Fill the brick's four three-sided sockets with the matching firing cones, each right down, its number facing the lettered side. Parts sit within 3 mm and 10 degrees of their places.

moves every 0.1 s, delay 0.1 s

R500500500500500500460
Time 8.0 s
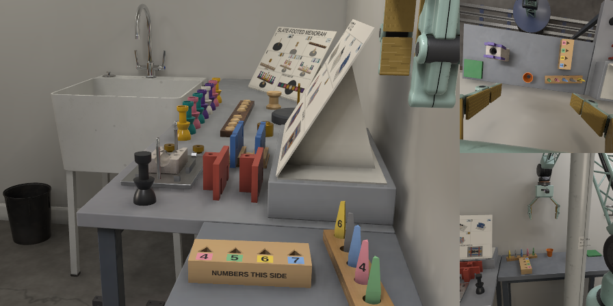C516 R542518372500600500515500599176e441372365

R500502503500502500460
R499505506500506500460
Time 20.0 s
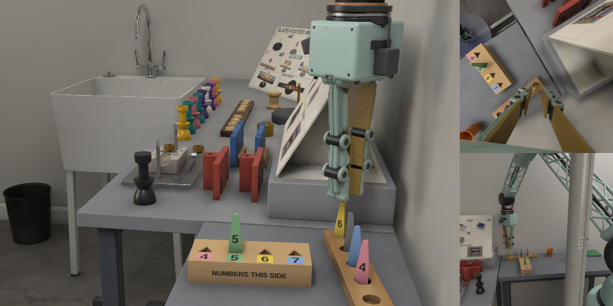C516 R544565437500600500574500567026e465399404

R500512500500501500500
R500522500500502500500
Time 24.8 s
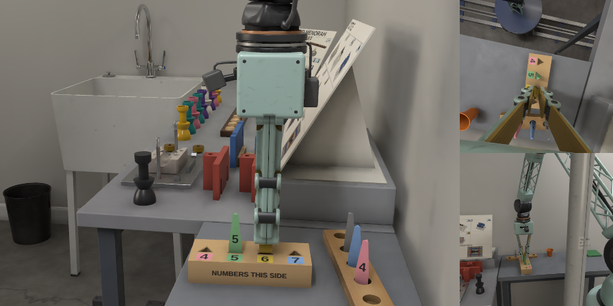C516 R512573416500600500508500600014e455387395

R499504500
R500505500
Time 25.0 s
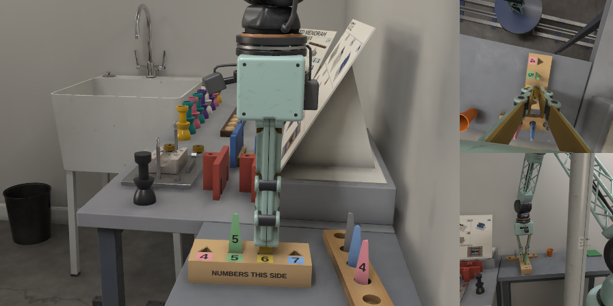C516 R512574416500600500508500600014e456387395

R500505500
R500505500
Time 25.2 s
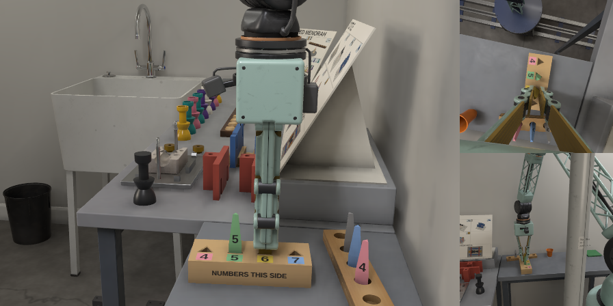C516 R512575416500600500508500600014e456388396

hold
hold
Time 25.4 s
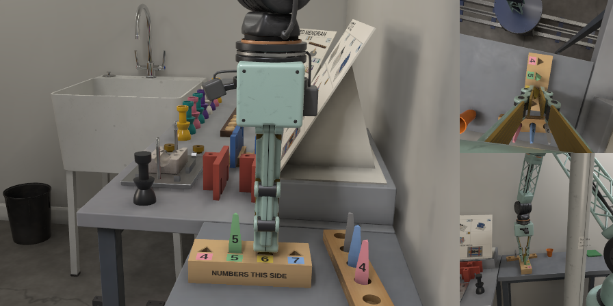C516 R512576416500600500508500600014e457389396

hold
hold
hold
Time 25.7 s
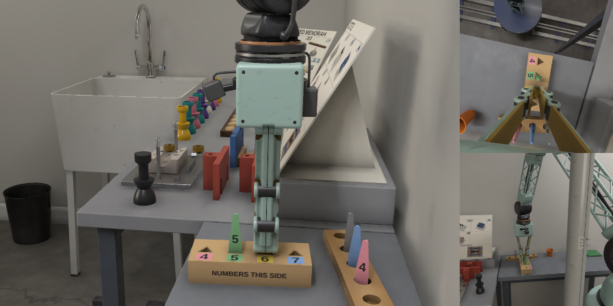C516 R512576416500600500508500600014e457389396

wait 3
R500500500500500500512
hold
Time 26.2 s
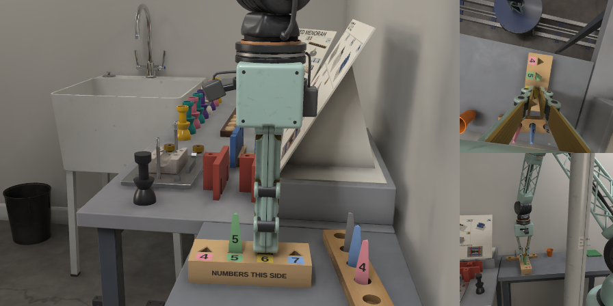C516 R512576416500600500508500600014e457389396

hold
hold
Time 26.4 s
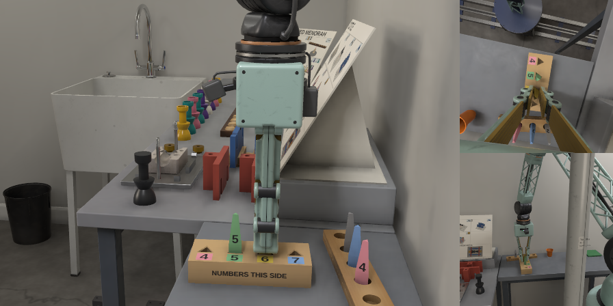C516 R512576416500600500508500600023e457389396

R500499500
R500493500
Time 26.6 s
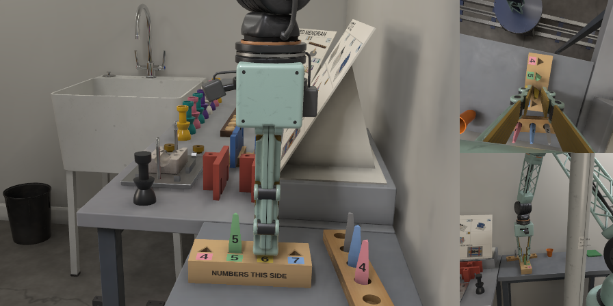C516 R512576416500600500508500600026e457389396

R500485500
R500470500500498500500
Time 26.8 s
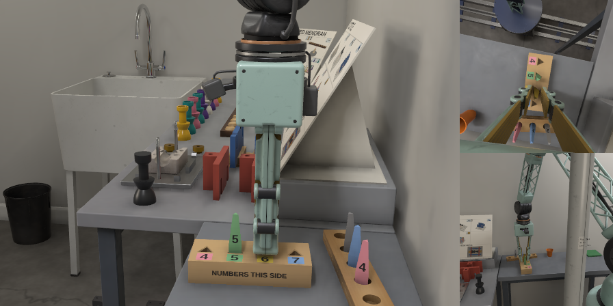C516 R512575416500600500508500600026e456388396

R503459500500495500500
R516461499500486500500
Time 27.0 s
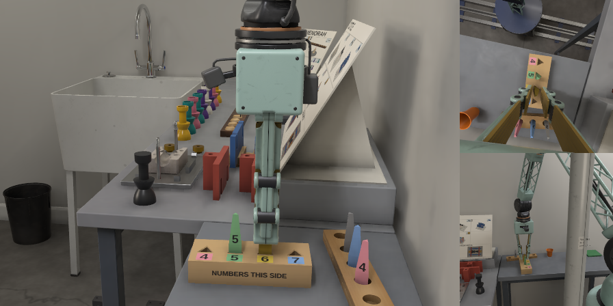C516 R512570416500600500507500600026e453385394

R531472498500476501500
R541487498500469501500
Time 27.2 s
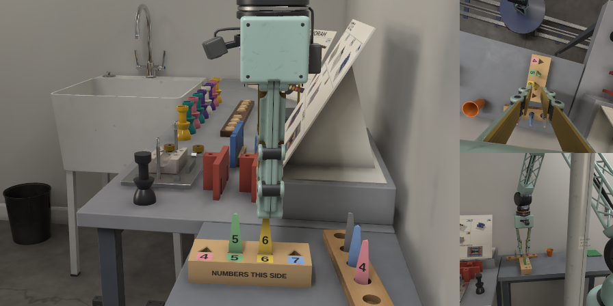C516 R514561415501600500499500600026e448381392

R543495497500467501500
R543501497500468500500
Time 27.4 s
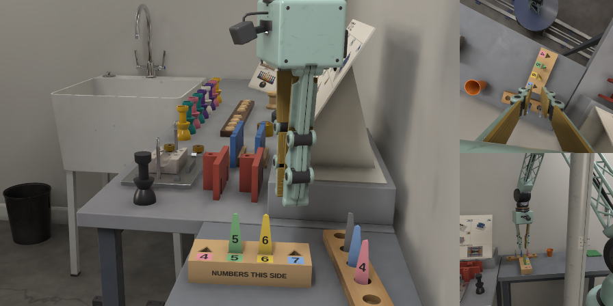C516 R522557415500600500478500597026e451382391

R542504498500470499500
R535507498500476499500
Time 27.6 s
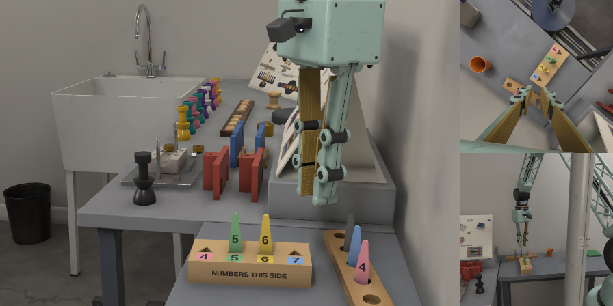C516 R531557414499600500455499590026e456386390

R529512498500482498500
R519516499500489498500
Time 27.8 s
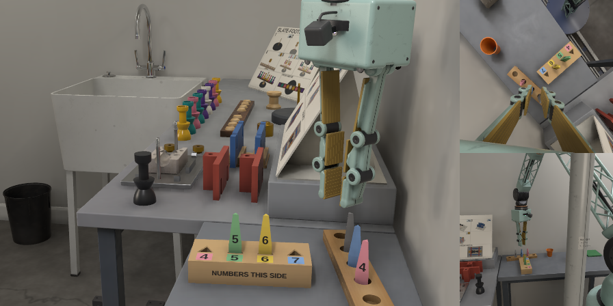C516 R539558414498600500440499580026e460390390

R509514499500495498500
R504511500
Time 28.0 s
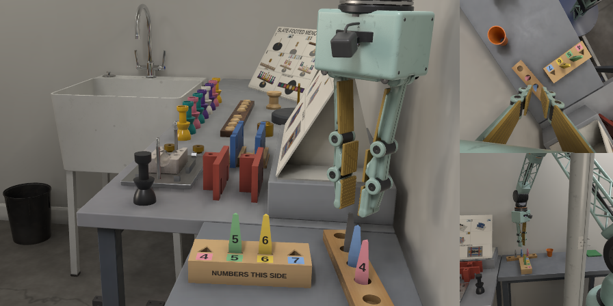C516 R543561413498600500433499574026e464393390

R502508500
R500503500500500499500
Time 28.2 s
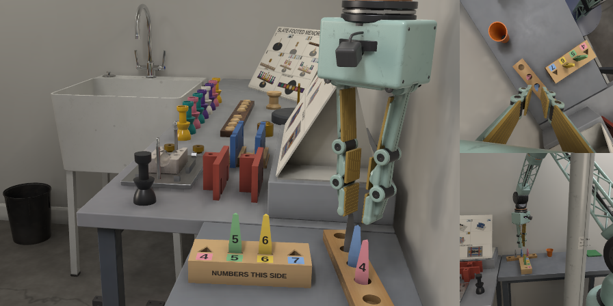C516 R544564413499600500432499573026e465395390

R499501500
R500501500
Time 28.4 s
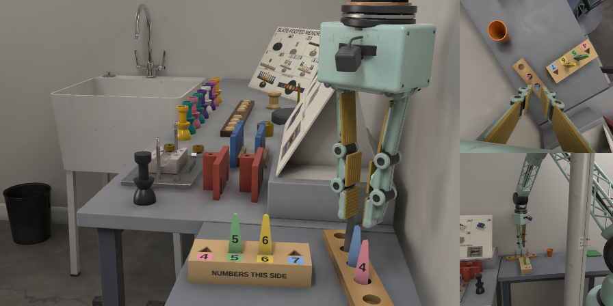C516 R544564413500600500432500573026e466395391

hold
hold
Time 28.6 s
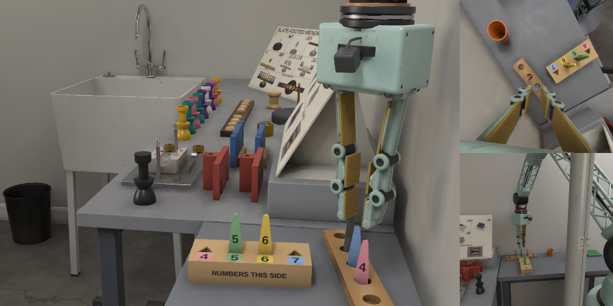C516 R544565413500600500432500573026e466395391

R500505500
R500511500
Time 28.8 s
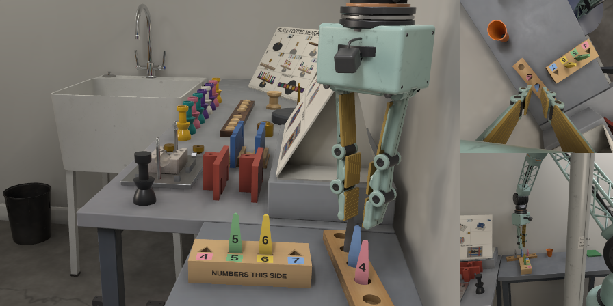C516 R544565413500600500432500573026e466395391

R500522500
R500527501500501500500
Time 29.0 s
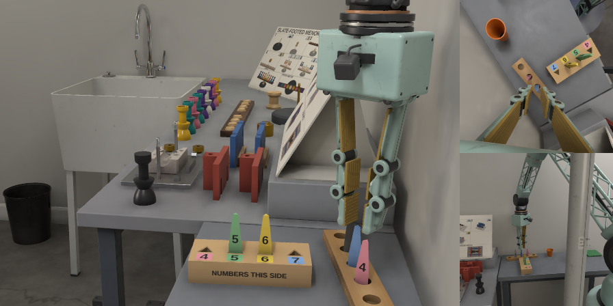C516 R544568413500600500432500573026e467396391

R500528501
R500522500
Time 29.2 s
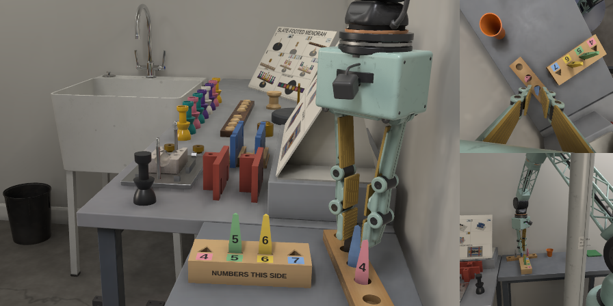C516 R544574414500600500432500574026e469399392

R499515500
R500509500
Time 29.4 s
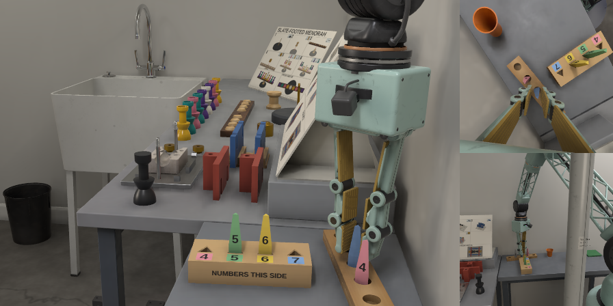C516 R544578413499600500432500574026e472402393

hold
hold
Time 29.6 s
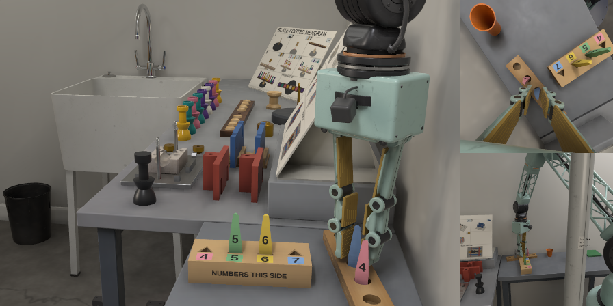C516 R544580414500600500432500574026e473403393

R500500500
hold
R500501500500500500474
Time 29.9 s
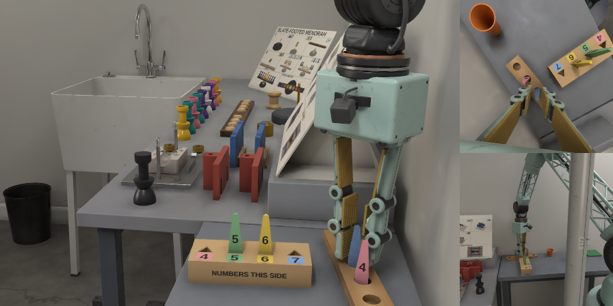C516 R544580414500600500432500574026e473403393

hold
hold
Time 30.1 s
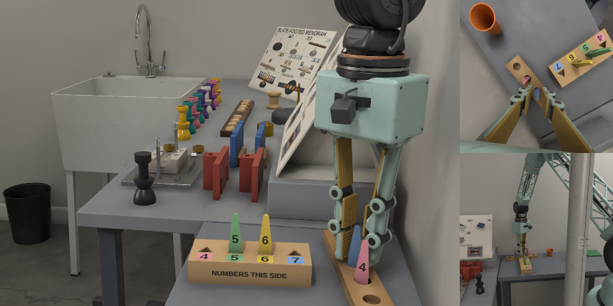C516 R544580414500600500432500574023e473403393

hold
hold
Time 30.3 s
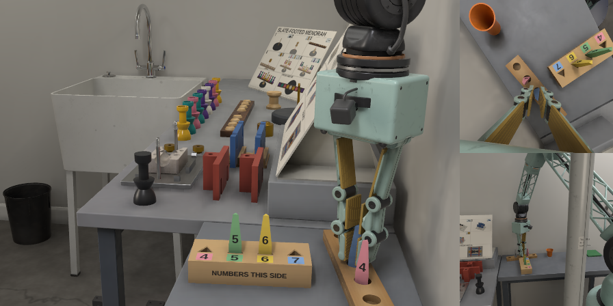C516 R544580414500600500432500574014e473403393

hold
R500499500
R500493500
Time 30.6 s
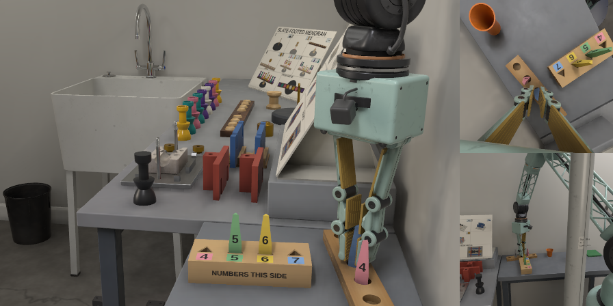C516 R544580414500600500432500574014e473403393

R500486500500498500500
R499479500500489500500
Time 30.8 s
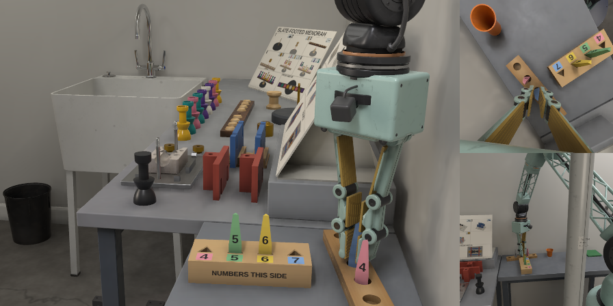C516 R544578414500600500432500574014e472403393

R499476500500477500500
R497476500500467500500
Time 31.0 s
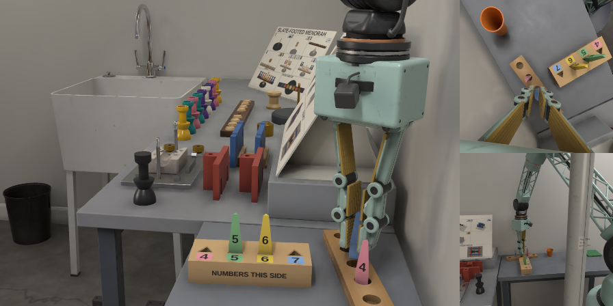C516 R544574414500600500425500566014e470400392

R495478500500461501500
R491483500500457501500
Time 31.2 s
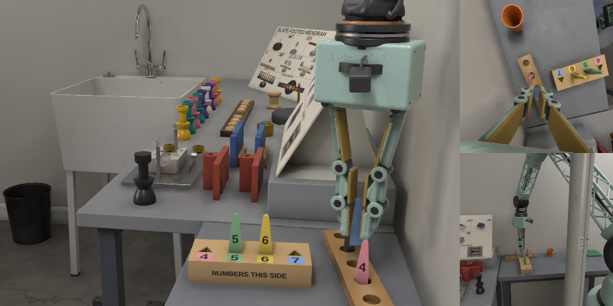C516 R543569414501600500411500545014e467397391

R488487501500456501500
R485491501500456500500
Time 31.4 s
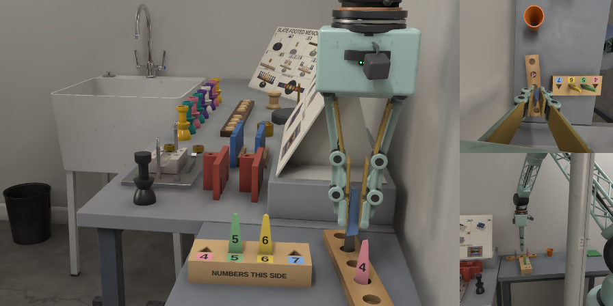C516 R541565414500600500401500515014e465394391

R483493501500457500500
R482497500500457500500
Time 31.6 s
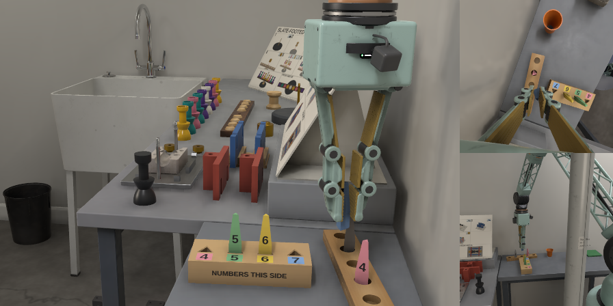C516 R538563414500600500401500483014e462392391

R483498500499456501500
R482500501499456501500
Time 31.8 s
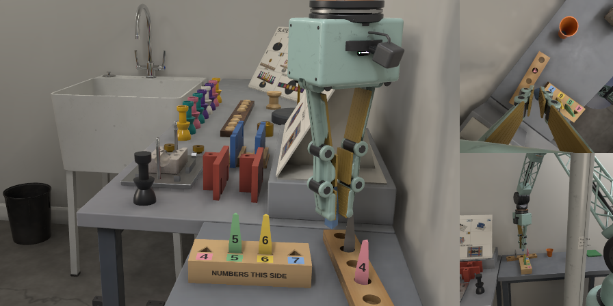C516 R534563414501600500411501454014e460390391

R482501501500457501500
R481503501500458501500
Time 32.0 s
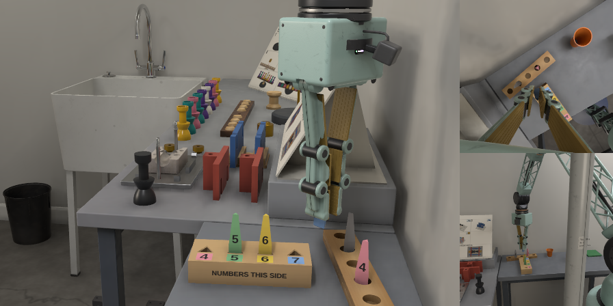C516 R530563414500600500430500428014e458388391

R482503500500461501500
R485507501500467501500
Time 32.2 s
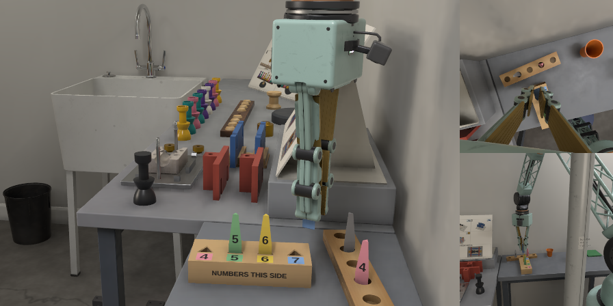C516 R526564414500600500455500411014e457387392

R488510500500473501500
R494513500500481501500
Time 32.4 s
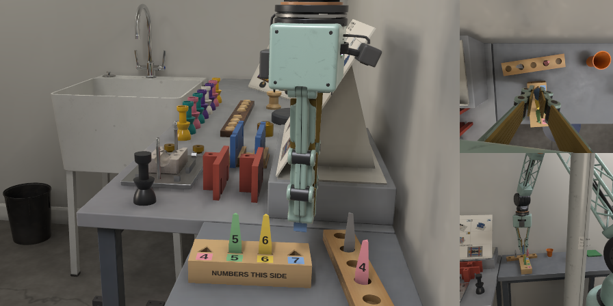C516 R524565415500600500476500403014e456386392

R498512500500488500500
R500509500500494500500
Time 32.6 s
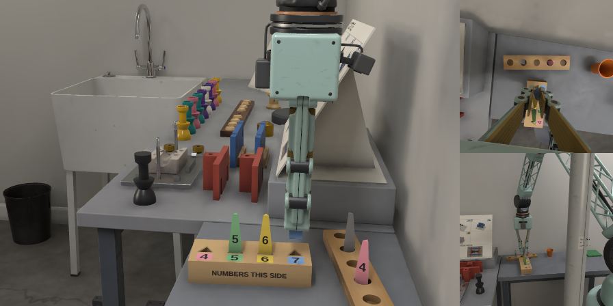C516 R523568415500600500488500401014e457387393

R500506500
R500504500
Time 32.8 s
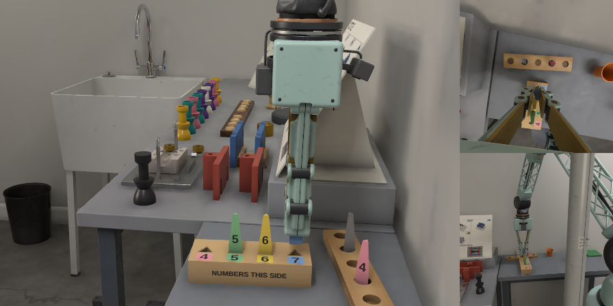C516 R523569415500600500492500400014e458388393

R500504500
hold
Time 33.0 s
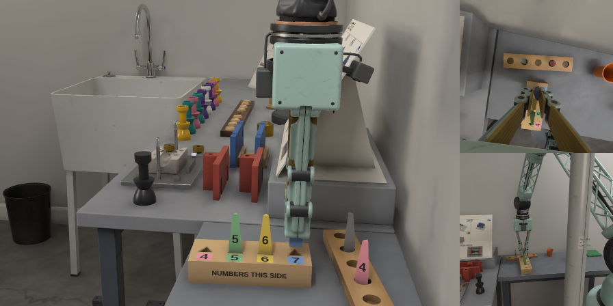C516 R523570415500600500492500400014e458389393

R500502500
hold
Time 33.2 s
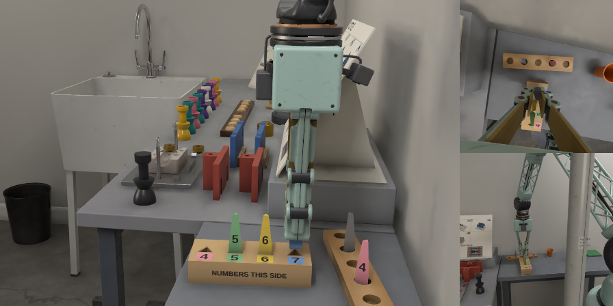C516 R523571415500600500492500400014e459389393

hold
hold
hold
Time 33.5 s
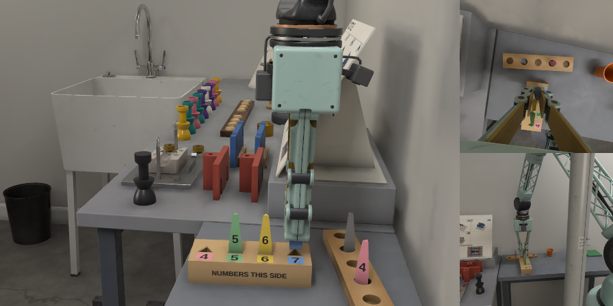C516 R523571415500600500491500400014e459389393

R500502500
R500504500
R501505500
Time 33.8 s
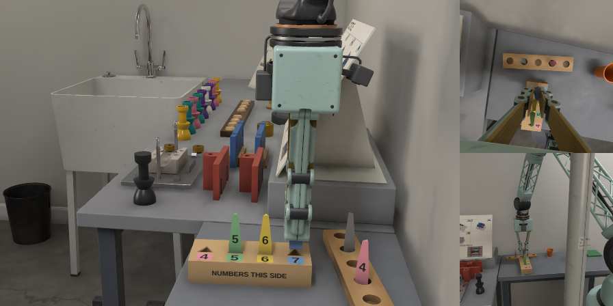C516 R523571415500600500491500400014e459389393

R500505500
R500504500
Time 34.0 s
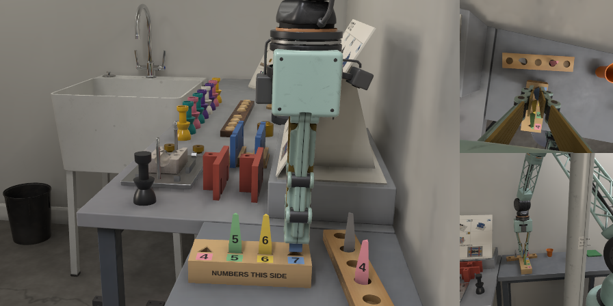C516 R523572415500600500491500400014e460390394

R500504500
R500504500
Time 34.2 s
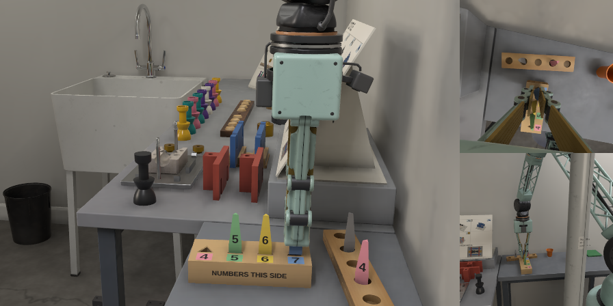C516 R523573415500600500491500400014e460391394

R500505500
R500507500
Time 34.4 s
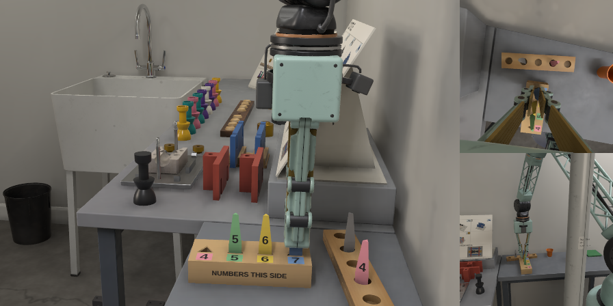C516 R523574415500600500491500400014e461391394

R500506500
R500503500
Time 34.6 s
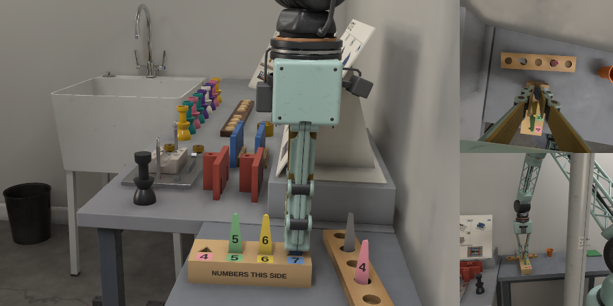C516 R523575415500600500491500400014e461392394

hold
hold
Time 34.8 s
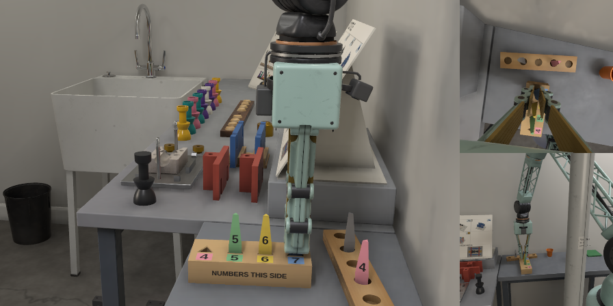C516 R523576415500600500491500400014e462392394

hold
R500500500500500500512
hold
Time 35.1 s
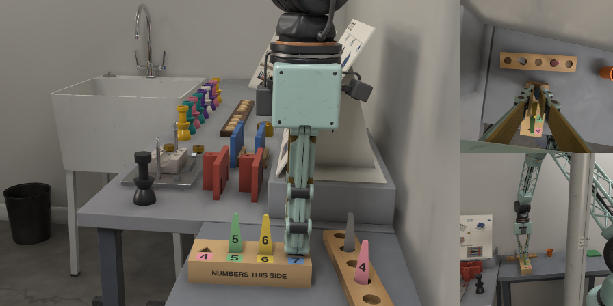C516 R523576415500600500491500400014e462392394

hold
hold
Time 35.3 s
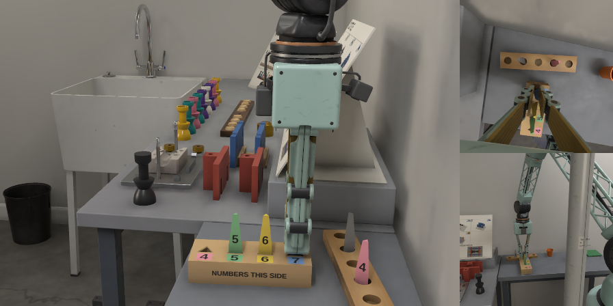C516 R523576415500600500491500400016e462392394

hold
hold
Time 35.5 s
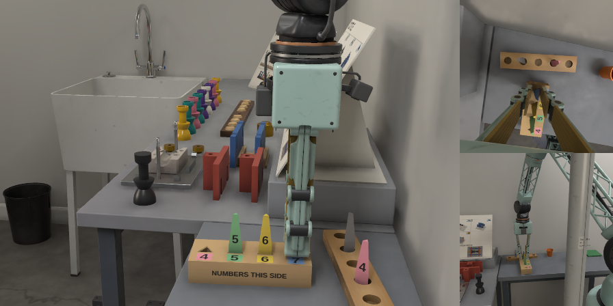C516 R523576415500600500491500400026e462392394

R500496500
R500490500
R500478500
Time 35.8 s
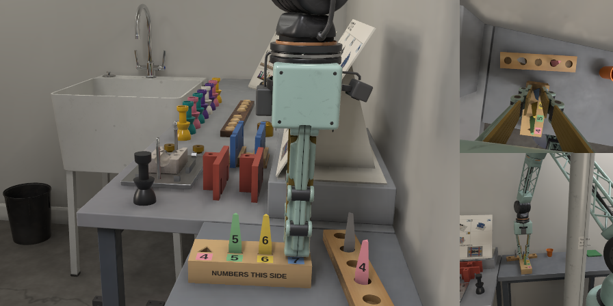C516 R523576415500600500491500400026e462392394

R500464500500502500500
R508458495500509499500
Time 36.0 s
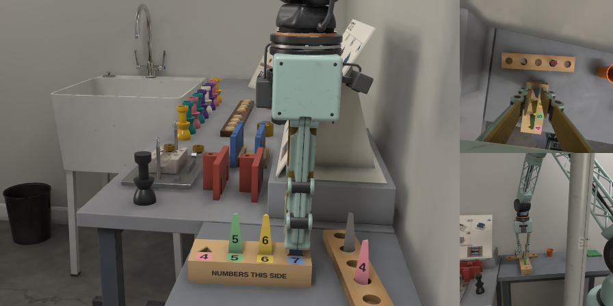C516 R523572415500600500491500400026e459390394

R521465488500518499500
R534481482500525500500
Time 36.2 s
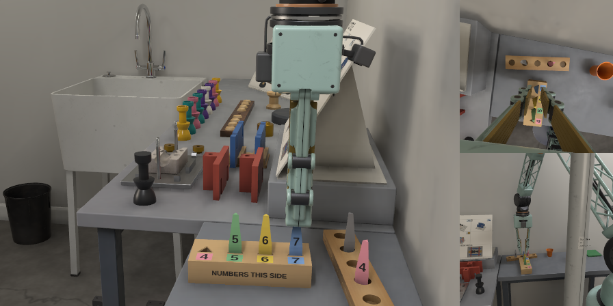C516 R524563414501600500486500401026e454385391

R539493480500527499500
R536502481500525499500
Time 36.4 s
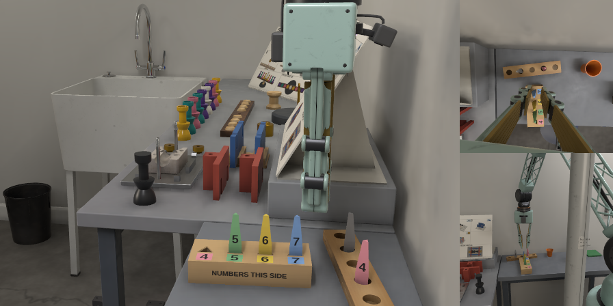C516 R530558411501600500470500405026e454384388

R530510484500520498500
R522515488500513498500
